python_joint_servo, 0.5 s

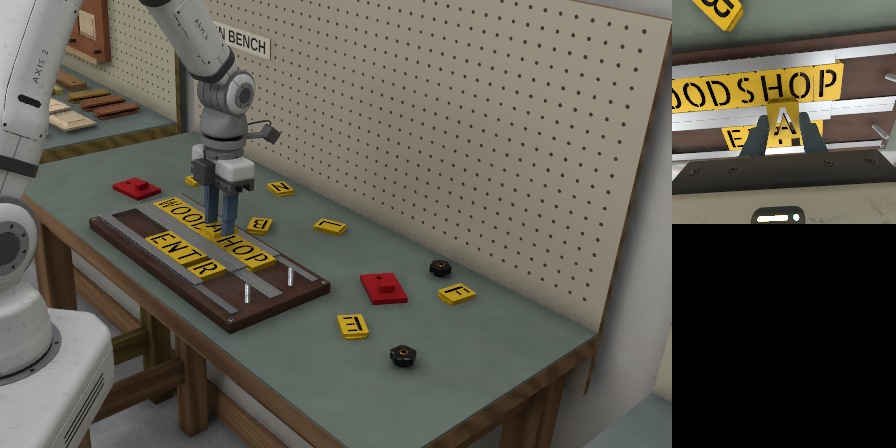R joints 30 22 122 2 39 11, 430 -204 78, -3 5 -100, -68 -73 -1, 37. Torso joints 499. Base. Camera -721 -470 651, 90 6 -43, 9 -99 6
arm.servo_j([0.519, 0.383, 2.124, 0.041, 0.689, 0.195])
arm.gripper.move(0.037)
torso.move(0.499)
base.move(0.000, 0.000, 0.000)

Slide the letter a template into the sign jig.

arm.servo_j([0.727, 0.356, 2.308, 0.003, 0.569, 0.013])
arm.gripper.move(0.029)
